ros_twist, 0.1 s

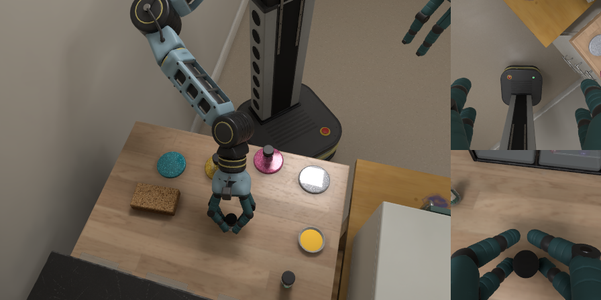R 519 -553 922, 54 -38 -75, -58 -82 0, 6, tips 19 -13 130, 19 9 128, -19 20 131, -19 -19 131. L 473 -43 1191, 0 0 -100, 0 -100 0, 112, tips 19 66 131, 19 -66 131, -19 -66 131, -19 66 131. Camera 767 -636 1704, -47 18 -87, 48 87 -7

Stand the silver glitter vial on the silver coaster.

right_twist: {linear: {x: 0.001, y: 0.002, z: 0.105}, angular: {x: 0.00, y: 0.00, z: 0.00}}
right_gripper: {position: 0.019}
right_thumb: {thumb_x: 0.000, thumb_y: 0.000, thumb_z: 0.000}
right_index: {index_x: 0.000, index_y: 0.000, index_z: 0.000}
right_middle: {middle_x: 0.000, middle_y: 0.000, middle_z: 0.000}
right_ring: {ring_x: 0.000, ring_y: 0.000, ring_z: 0.000}
left_twist: {linear: {x: 0.000, y: 0.000, z: 0.000}, angular: {x: 0.00, y: 0.00, z: 0.00}}
left_gripper: {position: 0.112}
left_thumb: {thumb_x: 0.000, thumb_y: 0.000, thumb_z: 0.000}
left_index: {index_x: 0.000, index_y: 0.000, index_z: 0.000}
left_middle: {middle_x: 0.000, middle_y: 0.000, middle_z: 0.000}
left_ring: {ring_x: 0.000, ring_y: 0.000, ring_z: 0.000}
